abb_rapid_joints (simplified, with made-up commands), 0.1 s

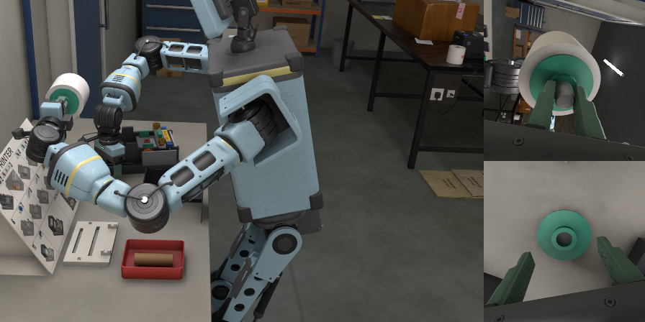R joints 105 27 -115 99 86 -65 34, 445 -120 58, 0 0 -100, 64 -77 0, 76. L joints 69 33 -42 84 141 -58 20, 537 73 371, -1 -99 11, 0 11 99, 22. Torso joints 488. Base. Camera 173 1577 959, -8 -90 -44, -100 6 7
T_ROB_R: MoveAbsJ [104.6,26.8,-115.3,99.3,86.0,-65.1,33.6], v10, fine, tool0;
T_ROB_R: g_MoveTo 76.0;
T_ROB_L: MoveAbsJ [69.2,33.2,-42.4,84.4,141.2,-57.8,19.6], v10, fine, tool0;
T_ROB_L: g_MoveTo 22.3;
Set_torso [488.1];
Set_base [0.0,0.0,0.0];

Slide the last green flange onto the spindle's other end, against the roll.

T_ROB_R: MoveAbsJ [101.9,26.0,-116.0,97.4,83.8,-63.3,33.7], v150, fine, tool0;
T_ROB_R: g_MoveTo 53.8;
T_ROB_L: MoveAbsJ [68.5,32.9,-41.8,84.5,141.9,-57.5,18.9], v40, fine, tool0;
T_ROB_L: g_MoveTo 0.0;
Set_base [0.1,0.0,0.0];
